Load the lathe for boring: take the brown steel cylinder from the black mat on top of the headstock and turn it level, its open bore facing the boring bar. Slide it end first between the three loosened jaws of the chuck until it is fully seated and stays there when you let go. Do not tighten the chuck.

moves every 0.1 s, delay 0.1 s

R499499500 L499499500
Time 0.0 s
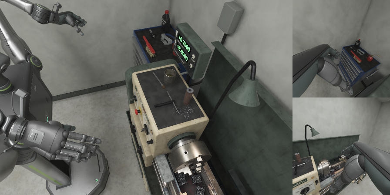C552 R447635313551579534580472447114t518487647i525624648m505625649r485625645l467623622e359610233 L398652506567574506511498401114t518513647i525376648m505376649r485375645l467377622e285590493

R502500502503500501500t500503501i500496501m500496500r500496500l500497501
R506501505508500502500t500507501i500493501m500493500r500493500l500495503
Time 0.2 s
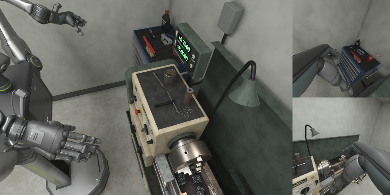C552 R447635313550579534580472446114t518488647i525623649m505624649r485624645l467622623e359610234 L398651506567574506511498401114t518513647i525376648m505376649r485375645l467377622e285590493

R513502509515500503500t500510501i500491500m500490500r500490500l500493504
R519503512521500504500t500511500i500491500m500490500r500490500
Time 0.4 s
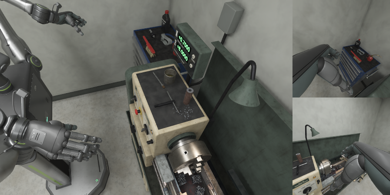C552 R449635315549578540580477445104t518495648i525616650m505617649r485618645l466618625e363611232 L398651506567574506511498401114t518513647i525376648m505376649r485375645l467377622e285590493

R526503516528500507500t500510500i500491500m500490500r500490500l501494503
R532503519534501509500t500510500i500490500m500490500r500490500l500494502 L499500499
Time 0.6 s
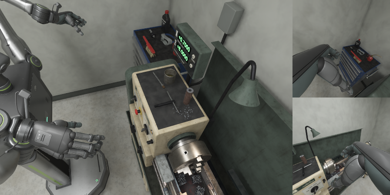C552 R453636318547572551581488442091t518502648i525610649m505611649r485611645l467613627e371615229 L398651506567574506511498401114t518513647i525376648m505376649r485375645l467377622e285590493

R536502520538503512500t500510500i500489500m500489500r500490500l500493503
R538502520540504513500t500511500i500489500m500489500r500489500l500492502
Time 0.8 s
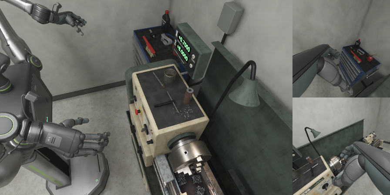C552 R459636322543563565580507441077t518508648i525603649m505604649r485604645l467609629e383621227 L398652506567574506511498401114t518513647i525376648m505376649r485375645l467377622e285591493

R535501518537505514500t500503500i500499500m500499500r500495500l500492501
R530500515532504512500t501516499i500493500m500496500r500496500l500493500e562546495
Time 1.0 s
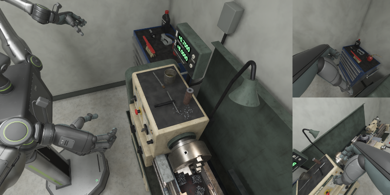C552 R465635326540550577578527443068t518513648i525598649m505599649r485598645l467603630e394629225 L398652506567574506511498401114t518513647i525376648m505376649r485375645l467377622e285591493

R526500511526504511500t500499500i500498500l500499500
R524500511525504511500t499500500l500498500
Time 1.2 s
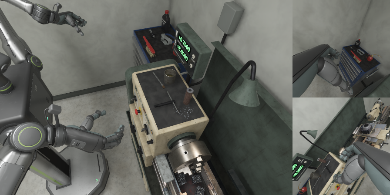C552 R470635328538539584574541447058t518520648i525595650m505597649r485597645l467600630e403636224 L398652506566574506511498401114t518513647i525376648m505376649r485375645l467377622e285591493

R530501511529506514500t499496500
R536502513534507518500
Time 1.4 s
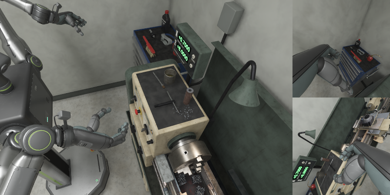C552 R475635330538529588569554452062t518516648i525596649m505596649r485597645l467599630e410642225 L398652506567574506511498401114t518513647i525376648m505376649r485375645l467377622e285591493

R541504513536507521500
R544506514536507523500
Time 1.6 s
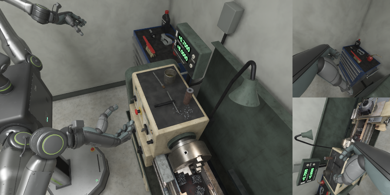C552 R482635333539514591560571463062t518516648i525596649m505596649r485597645l467598630e419650227 L398652506567574506511498401114t518513647i525376648m505376649r485375645l467377622e285591493

R545508514536508524500
R545510515535508526500
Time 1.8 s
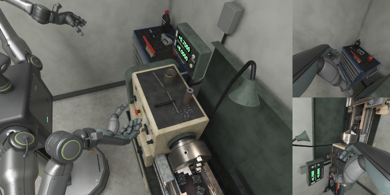C552 R490635335542501591547585478062t518516648i525596649m505596649r485597645l467598630e428660230 L398652506566574506511498401114t518513647i525376648m505376649r485375645l467377622e285591493

R544512516534508527500
R544515517532508528500
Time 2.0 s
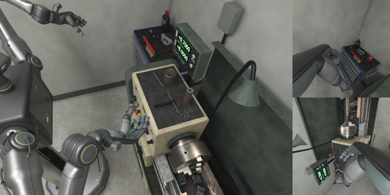C552 R496636337545492589536593490062t518516648i525596649m505596649r485597645l467598630e432664232 L398652506566574506511498401114t518513647i525376648m505376649r485375645l467377622e285591493

R545519519531508529500 L498499501
R545522521530507531500
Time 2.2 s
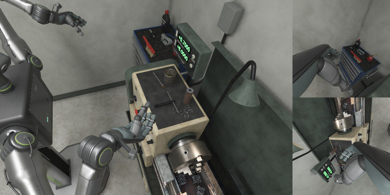C552 R507639340553482583516598511062t518516648i525596649m505596649r485597645l467598630e443678241 L398652506566574506511498401114t518513647i525376648m505376649r485375645l467377622e285591493

R545525525530507532500
R543528528529506533500
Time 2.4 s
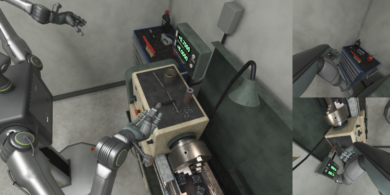C552 R515643344560478577498596528062t518516648i525596649m505596649r485597645l467598630e449687248 L398651506566574506511498401114t518513647i525376648m505376649r485375645l467377622e285591493

R541531533527506534500
R539533536525505535500
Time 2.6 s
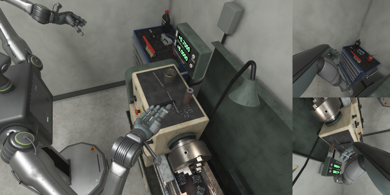C552 R523649348566478572481588544062t518516648i525596649m505596649r485597645l467598630e455695257 L398651506566574506511498401114t518513647i525376648m505376649r485375645l467377622e285591493

R536536541524504536500
R533539546523503537500
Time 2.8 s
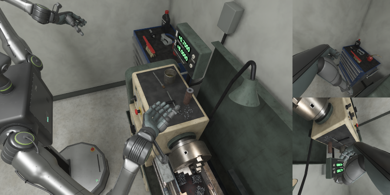C552 R530655355572483567465575556062t518516648i525596649m505596649r485597645l467598630e459701266 L398651506566574506511498401114t518513647i525376648m505376649r485375645l467377622e285591493

R530541552522502538500
R526541555520502537500
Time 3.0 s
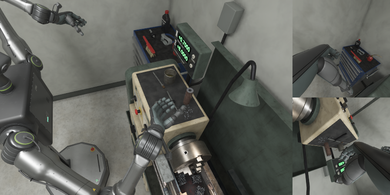C552 R536662363576491564451557566062t518516648i525596649m505596649r485597645l467598630e462708277 L398651506566574506511498401114t518513647i525376648m505376649r485375645l467377622e285591493

R520540555517501535500
R513536552514500531500
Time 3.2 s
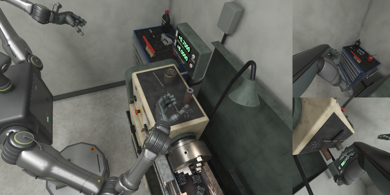C552 R540670373577500563441538571062t518516648i525596649m505596649r485597645l467598630e465713287 L398652506566574506511498401114t518513647i525376648m505376649r485375645l467377622e285591493

R507529545510500526500
R504522537508500521500
